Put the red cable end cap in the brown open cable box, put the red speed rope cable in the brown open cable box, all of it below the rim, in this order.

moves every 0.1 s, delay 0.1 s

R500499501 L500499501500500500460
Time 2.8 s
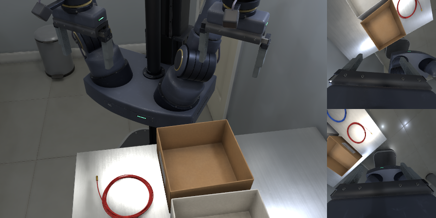C543 R452597400500600500411500546110e430554473 L532594387500600500411500545110e545554462

L497501501500498500460
L492505499500495500460
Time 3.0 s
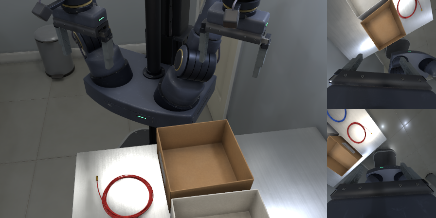C543 R452597399500600500411500546110e430554473 L532593387500600500411500545110e545554462

R499500502 L486510497500489500500
L480514495500482500500
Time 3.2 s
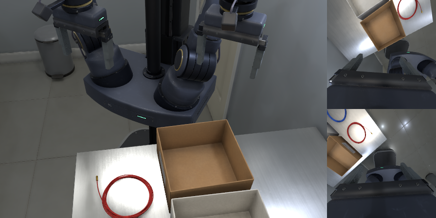C543 R452597400500600500411500546110e430554473 L530595387500600500409500541102e545554462

L473520493500475500460
L468524491499471500465
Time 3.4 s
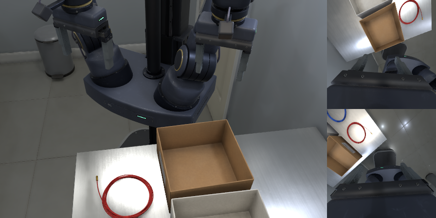C543 R452597400500600500411500546110e430554473 L526598385500600501404500527073e545554460

L464527490499469500500
L463527490500468501500
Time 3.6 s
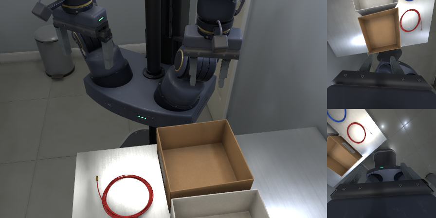C543 R452597400500600500411500546110e430554473 L519604383501600500400501506045e546554457

L462528490500467501500
L463528489499467500500
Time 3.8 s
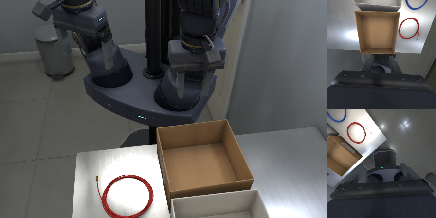C543 R452597400500600500411500546110e430554473 L511610381500600501401500483045e546554452

L463529489499467500500
L463529489500468501500
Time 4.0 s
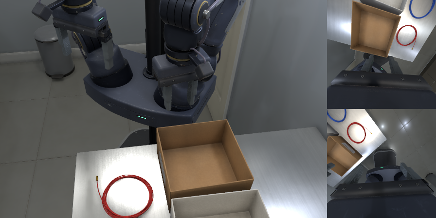C543 R452597400500600500411500546110e430554473 L504616378501600500408501460045e547554445

L465529490500469501500
L465531491499467500500
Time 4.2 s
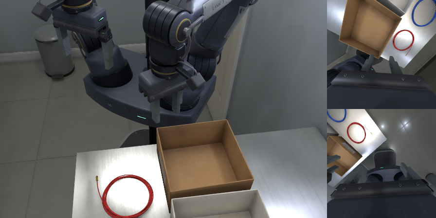C543 R452597400500600500411500546110e430554473 L496622376500600501419501441045e548556436

L468534492499467500500
L470537492499467501500
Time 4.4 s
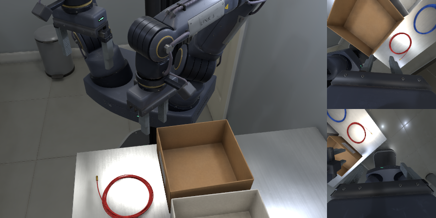C543 R452597400500600500411500546110e430554473 L489629374501600500435501424045e548558427

L474538492499469501500
L477541493500471500500
